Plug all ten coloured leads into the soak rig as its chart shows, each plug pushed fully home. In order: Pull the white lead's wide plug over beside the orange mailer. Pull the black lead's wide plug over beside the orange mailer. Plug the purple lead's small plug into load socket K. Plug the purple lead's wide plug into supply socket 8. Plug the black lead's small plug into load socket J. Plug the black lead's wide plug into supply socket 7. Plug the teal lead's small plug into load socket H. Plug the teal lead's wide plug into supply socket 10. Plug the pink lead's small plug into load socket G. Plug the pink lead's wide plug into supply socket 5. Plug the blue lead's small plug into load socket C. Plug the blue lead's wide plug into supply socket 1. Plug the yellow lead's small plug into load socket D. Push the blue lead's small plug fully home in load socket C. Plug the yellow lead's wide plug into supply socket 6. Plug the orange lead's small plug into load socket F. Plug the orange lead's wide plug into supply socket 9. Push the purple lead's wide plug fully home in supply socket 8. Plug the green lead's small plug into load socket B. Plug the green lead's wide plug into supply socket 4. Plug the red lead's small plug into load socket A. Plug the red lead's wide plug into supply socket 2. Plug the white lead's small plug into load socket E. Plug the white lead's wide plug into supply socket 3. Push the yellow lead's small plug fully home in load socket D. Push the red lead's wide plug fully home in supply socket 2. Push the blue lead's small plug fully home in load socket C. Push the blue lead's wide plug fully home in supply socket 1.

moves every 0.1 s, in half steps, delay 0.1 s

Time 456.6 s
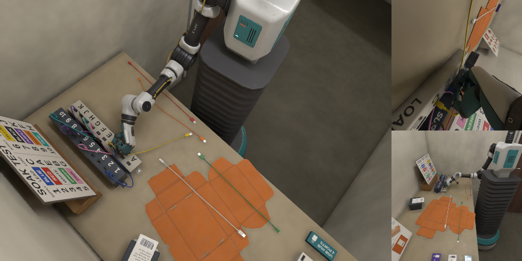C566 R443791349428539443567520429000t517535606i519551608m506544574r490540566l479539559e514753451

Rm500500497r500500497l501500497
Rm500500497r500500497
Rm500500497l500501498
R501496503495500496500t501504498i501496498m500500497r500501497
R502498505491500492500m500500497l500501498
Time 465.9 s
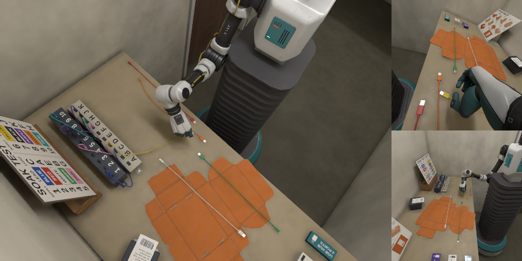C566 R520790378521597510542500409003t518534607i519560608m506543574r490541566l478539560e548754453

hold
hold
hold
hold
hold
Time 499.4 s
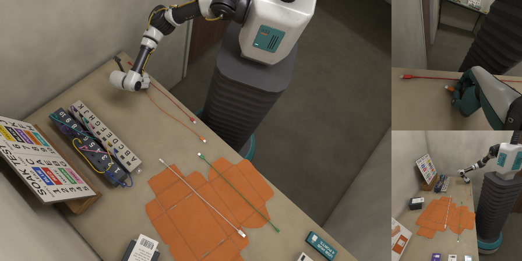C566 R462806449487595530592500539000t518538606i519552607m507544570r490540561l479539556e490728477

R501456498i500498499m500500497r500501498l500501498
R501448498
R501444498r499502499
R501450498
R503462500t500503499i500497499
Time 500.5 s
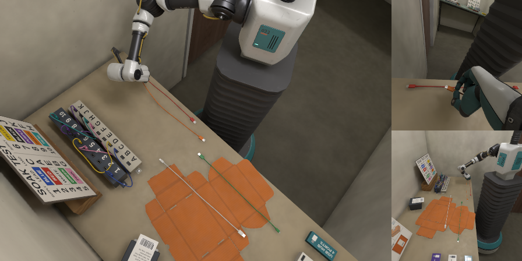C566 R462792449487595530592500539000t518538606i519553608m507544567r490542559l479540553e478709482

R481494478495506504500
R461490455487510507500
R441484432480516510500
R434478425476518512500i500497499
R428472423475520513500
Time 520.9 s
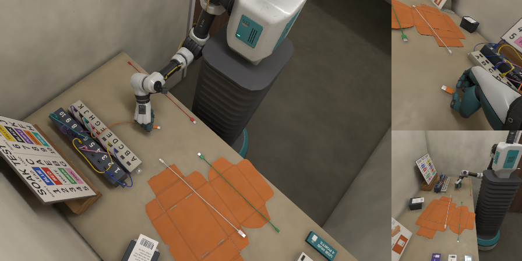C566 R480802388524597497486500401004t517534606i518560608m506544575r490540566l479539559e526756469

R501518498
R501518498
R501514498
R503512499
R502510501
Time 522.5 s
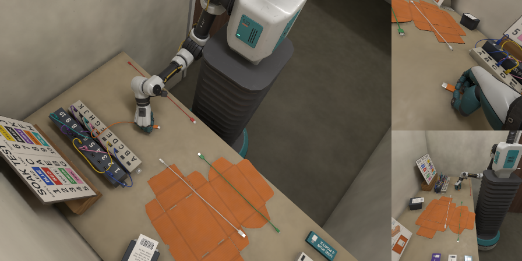C566 R480808387524597496485500401000t518538606i519554608m506544575r490540566l479539559e527756468

Rt500502498i500496498m500500497r500500497l500500498
R503500503t500503499
R503494503m500500497r500500497l501500497
R502486501m500500497r500500497
R501478498t500503499m500500497l501501498
R501468498m500500497r500501497l500500498
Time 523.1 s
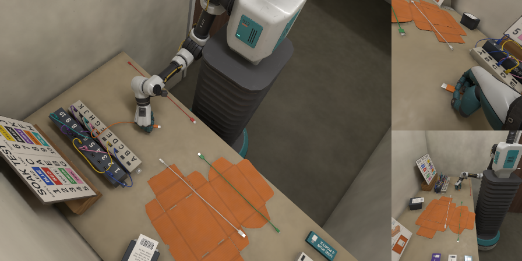C566 R480807388524597497485500401000t518537605i519552607m507544571r490540562l479539556e527756469

R503460499t500502499i500498499m500500497l500501498
R502452501
R502446501r500501499
R502446501
R503456499
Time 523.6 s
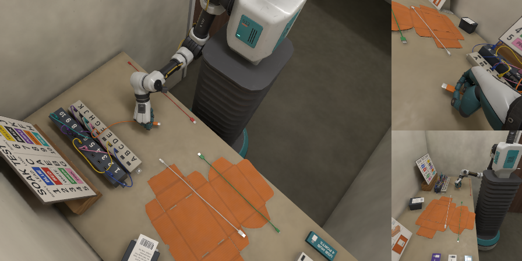C566 R480798388524597496485500401000t518537606i519552607m507544567r490541559l479541554e526756469

R501472498
R501486498
hold
R503496499
hold
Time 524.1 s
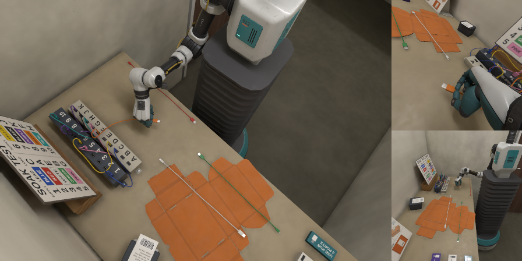C566 R480792388524597497485500401000t518537606i519552607m507544567r490541559l479541554e525755470

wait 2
R496468492t500503499
R490438486i501497499m500500499
R482406477497498503500r500501499l500500499
R477398474496494507500t500504499m500500498
R469392465493486517500
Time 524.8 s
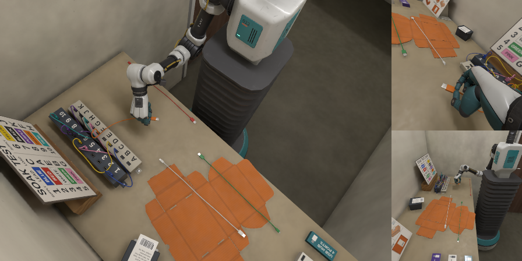C566 R478781385523597496486499401000t518537606i520552608m507544566r490542559l479541553e522755467

R463398459493480523500i500497498r499500499
R462402454491476529500i500496498
R460406454488474530500
R462408454488474532500l500501499
R463408459488474532500
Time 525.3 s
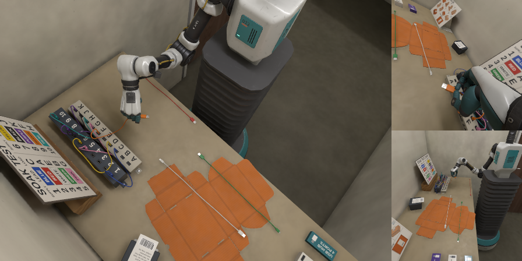C566 R468758375504599490504490401000t518538606i519552608m507544565r490542558l478541553e512751455

R466404462490474532500
R469400465490474532500t500504498
R471398467489476534500
R474398470489478534500
R477400474491478533500
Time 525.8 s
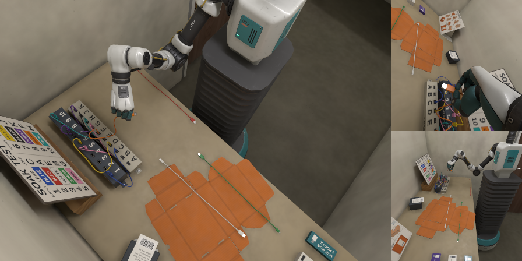C566 R459736366481596480527486405000t518538606i519552608m507544565r489542558l478542552e503743442

R480406477492480531500
R483414482493482527500
R488428486494486523500
R496454492498492514500
R501478496498496508500
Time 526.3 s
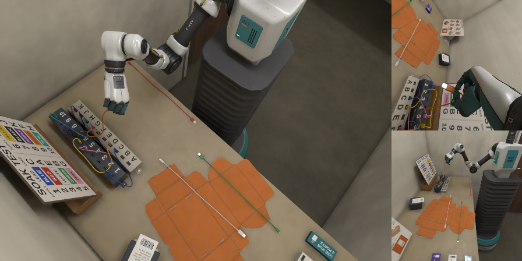C566 R453717361464589471543489411000t518538606i519552608m507544565r489542558l478542552e496734432

hold
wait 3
R504498501
R506498502
hold
hold
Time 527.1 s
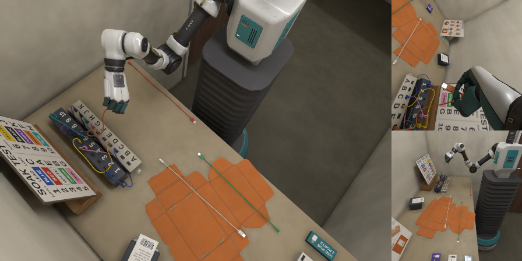C566 R453716361463588470545489411000t518538606i519552608m507544565r489542558l478542552e496733431

R504496499
hold
hold
B500497500
B500489500
B500478501
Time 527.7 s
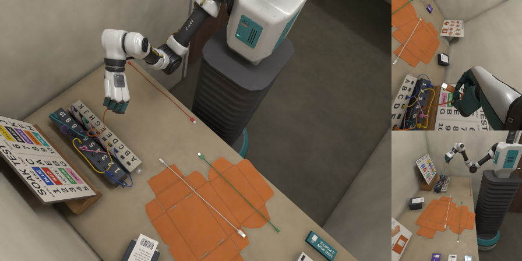C566 R453715361463588470545489411000t518538606i519552608m507544565r489542558l478542552e496733431

B500467501
B501458501
B501452501
B501451502
B501453502
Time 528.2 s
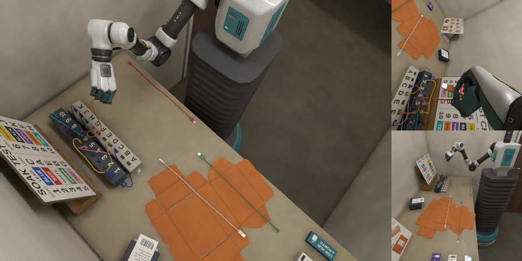C566 R440715371463588470545489411000t518538606i519552608m507544565r489542558l478542552e482733441

B501457502
B500466501
B500476501
B500488500
hold
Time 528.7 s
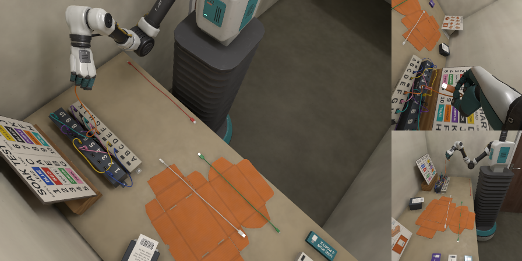C566 R424716383463588470545488412000t518538606i519552608m507544565r489542558l478542552e467733451

hold
hold
hold
hold
hold
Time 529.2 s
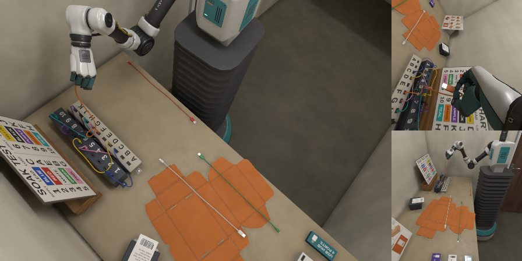C566 R424715382463588470545489412000t518538606i519552608m507544565r489542558l478542552e466733452

hold
hold
hold
hold
hold
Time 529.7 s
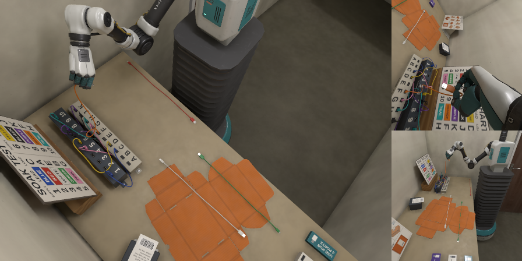C566 R424716383463588470545489412000t518538606i519552608m507544565r489542558l478542552e466733453

R485514499496492511500
R470532496493482521500
R457546496491476528500
R454546497487476532500
R455546502487478532500m500500501l501499501
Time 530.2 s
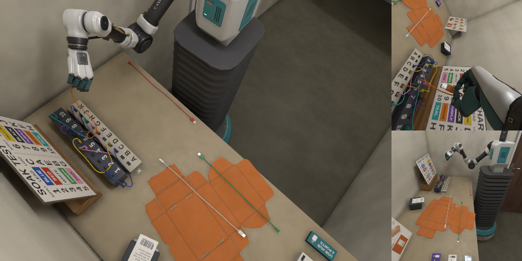C566 R418720382457583463554491416000t518538606i519552608m507544565r489542558l478542552e464735458

R454546504487478532500r500500501
R448548504487480534500
R442554504487482534500
R430562500487486532500r500500499
R423568496491490528500
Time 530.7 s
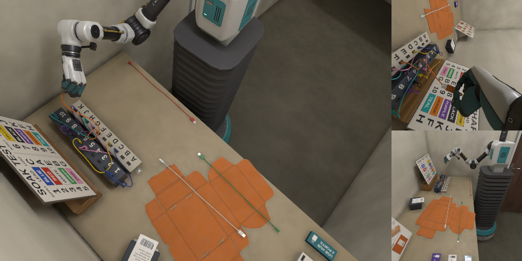C566 R406732382446566448569499427000t518538606i519552608m507544565r490542558l478541553e461738471

R421574484494494519500r501500500
R428576476496496511500m500500501r500500501
R439584469l500500501
R453590470m500500502r500500501
R470594475r500500501l500500501
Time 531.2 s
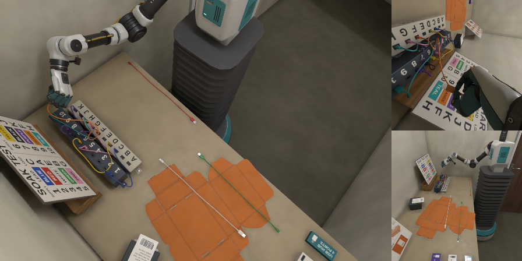C566 R387750378440555441572505431000t518538606i519552608m507544566r490542559l479541553e457735470

R484592484
R498584493m500500501r500499501l501500501
R506572500
R509558505
R509544505
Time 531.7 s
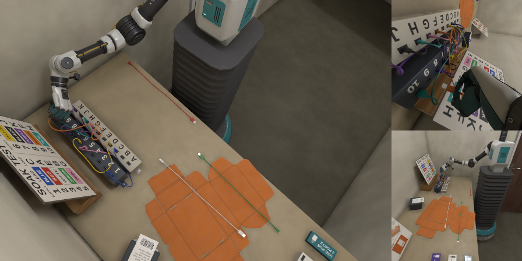C566 R383771374440555441572505431000t518538606i519552608m507544568r490541560l479541555e457732464

R508524503m500500499r500501499l500500499
Rm500500498r500501498
Rl500500498
Rm500501498r500501498
hold
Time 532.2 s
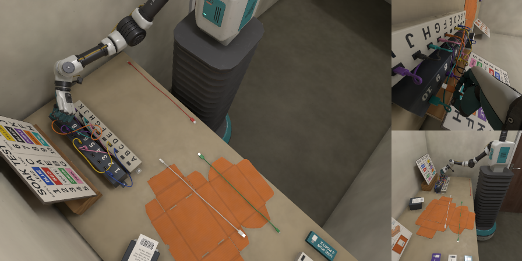C566 R383777375440555441572505431000t518538606i519552608m507544566r490542558l479541553e458733464

hold
hold
hold
R502494501
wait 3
R506496502503510505500
R507496504504518508500
R513496504504524508500
R511494506504524508500l500501500
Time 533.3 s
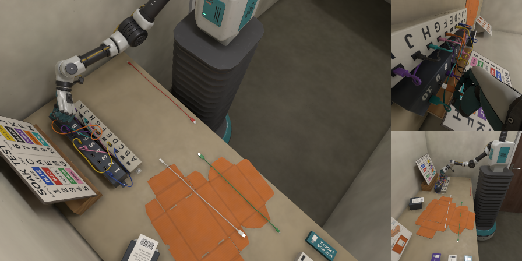C566 R384777375436554445569508428000t518538606i519552608m507545565r490542558l479541553e460735464

R511496504503516505500
R509500505
R506502502499502502500
R502504501
R503502499
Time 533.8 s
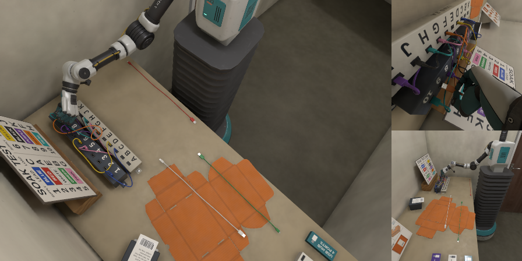C566 R385778377429553454560511421000t518538606i519552608m507545565r490542558l478541553e466740466

hold
R504496499
hold
hold
R499496497
R496498494
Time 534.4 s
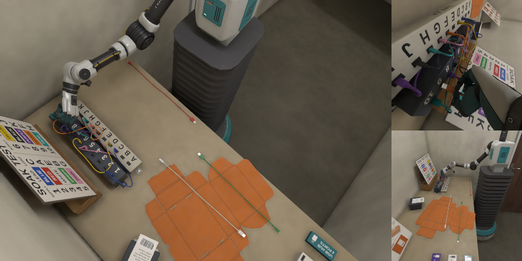C566 R385778376429553454560511421000t518538606i519552608m507545565r490542558l478541553e466740465

R494498492
R494498492
R496498492
R496500492
R499500491
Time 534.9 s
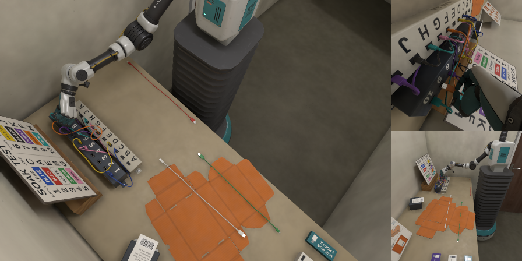C566 R383779375429553453560511421000t518538606i519552608m507545565r490542558l478541553e464738463

R501502492
R503502492
R503500492
R504500495502500501500
Rt501505498m500499501r500499501l501499501
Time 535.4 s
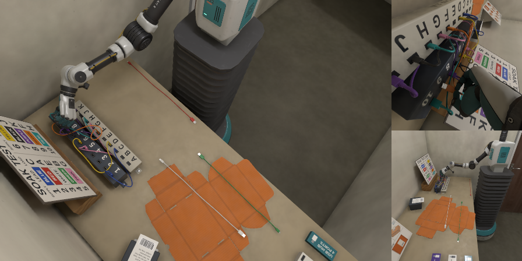C566 R383779373429553453560511421000t517538606i519552608m507545565r490542558l478541553e464737461

Ri501495497
Rt501506497
Rt500507496i501494496
Rt501508496m500501499r499501499l500501499
hold
R503498499t501505498i501496498
R501496498m499499502r500499501l500499501
hold
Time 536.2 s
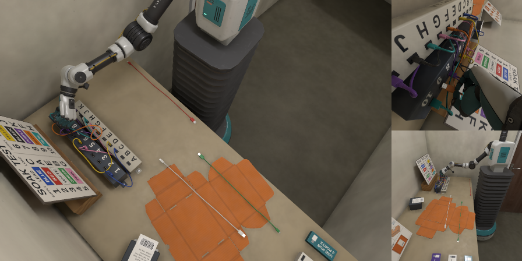C566 R383780373429553454560512421000t518538606i519552608m507545565r490542558l478541553e464736461

R503496499
R504498499496500505500t501506497i501495497
R509500505487498513500t501507496i501494496m500501499r500501500
R512502508479496518500
R513504511476496521500t501508496i501493496m500501498r500501499l501501499
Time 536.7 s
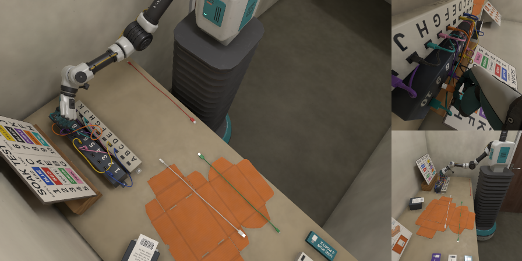C566 R383779373428549452560511421000t518538607i520551608m506544567r490541559l478540554e464737462

R513504513478494516500
R510506514484490505500t501510495i502492495m500500498r500501498l500501498
R507506517487486494500
R505508516490484486500
R504508514492484487500t502508496i502493495r500500499
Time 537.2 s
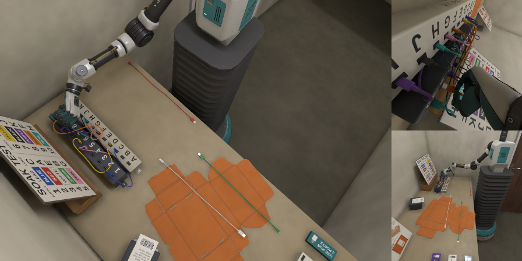C566 R385779375428535441564503424000t517538606i519552608m506545564r490543557l478541552e464740470

R503510511493484489500
R503510509496488492500t502509495i502491494m500500499
hold
R503514509501498498500
hold
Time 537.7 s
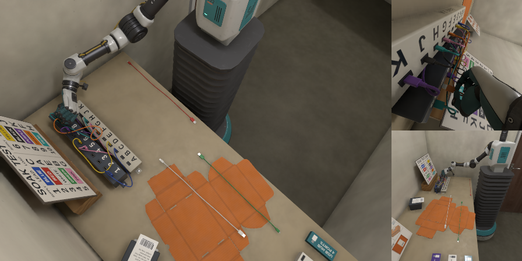C566 R385779376436536432571494430000t516539606i519552608m506545563r490543557l478541552e458736470

hold
hold
R503502503
R503496503
R501492503
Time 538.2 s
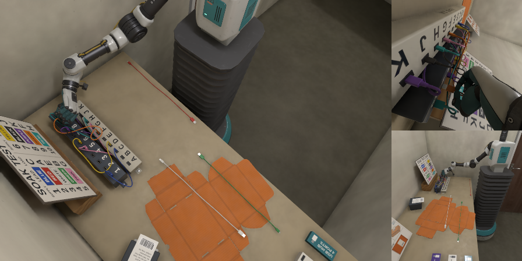C566 R385779376436536432571494430000t516539606i519552608m506545563r490543557l478541552e458736471

R500492500503500499500
R501492496511506499500t502508496i502492495r500501499l500501499
R503492492521512501500t501505497i501495497
R503492492527516503500t501504498l501500500
R501492492527516501500t501505497r500499501
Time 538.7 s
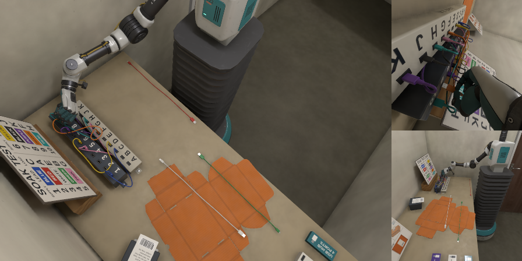C566 R384779376435541436569498428000t517538606i519552608m506544563r490543556l478542551e460737470

R498494493527516501500t501505498
R499494491525516500500m500500501
R501496496518512502500l500500501
R503494499
hold
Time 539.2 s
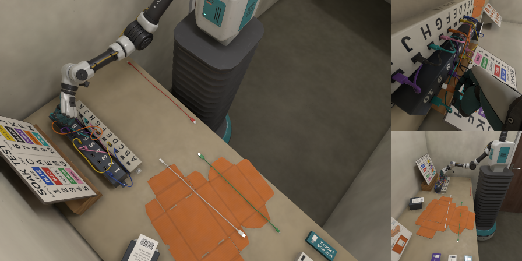C566 R383779375428552454560513421000t517538607i519552608m506544563r490542557l478542551e465738463

hold
hold
R503498499500498500500
R501500496498496499500
R500500494498496499500
R500502494
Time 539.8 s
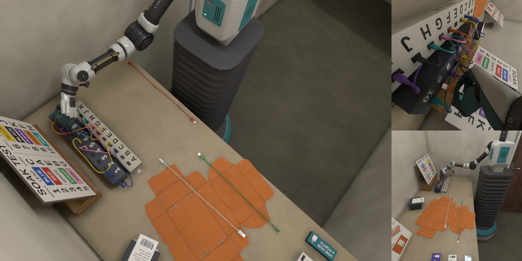C566 R383779375428552454560514422000t517538607i519552608m506544564r490542557l478542552e465738463

R500502494
R503502492
R503500492501498498500
R504502493501496498500t501506497i501494497
R503500497t501507496i501494496m500501500r500501499l500500499
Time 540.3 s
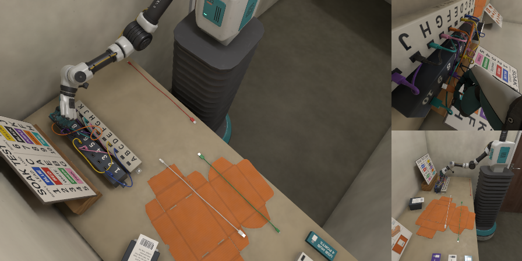C566 R383780373429552452562513422000t517538607i519552608m506544564r490542557l478542552e464736461

Rt502508496i502493496m500501499
Rt502509495i502492495
Rt502510495
Ri500492494
hold
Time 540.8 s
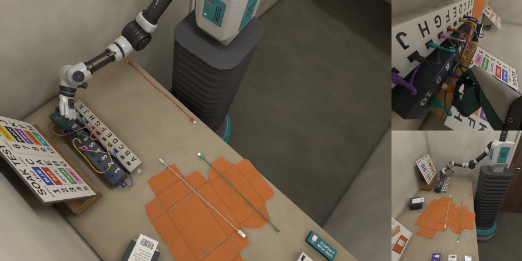C566 R383780373430553451563513423000t517538607i519551608m506545563r490543556l478542551e463736460

hold
R502498501500498500500
R500498500500496500500
R499498502498494499500
R499498502497496501500
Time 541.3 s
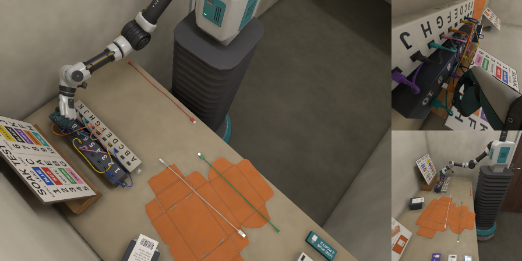C566 R383780373431553450564512424000t517538607i519551608m506545563r490543556l478542551e462735461

R501498503497496501500
hold
hold
Rt501506497i501494496m500499501
R502498501t501505497i501496497m500499503r500499502l501499502
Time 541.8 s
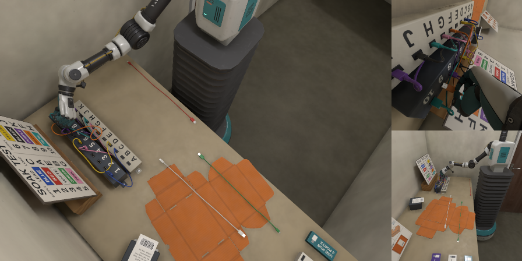C566 R383780373432552448566511426000t517538607i519551608m506545563r490543556l478542551e461734461

hold
Ri501495497m500500503r500499503l501499503
R504498501496500505500
R506498502492500510500t502507497i501493496
R508498503489498513500r499500499l500500499
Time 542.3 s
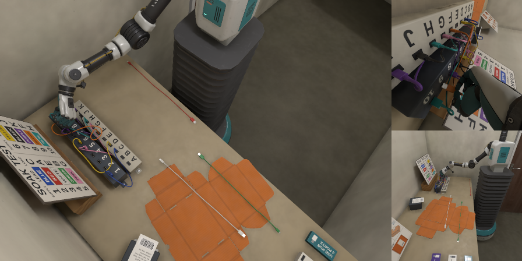C566 R383780373432550447566511426000t516538606i519552608m506544566r490542559l479540554e461735461

R509498503489498515500t502508496i502492495m500500499
R509498503492498512500
Rt502509495i502491494m500500498r500501498l500501499
hold
hold
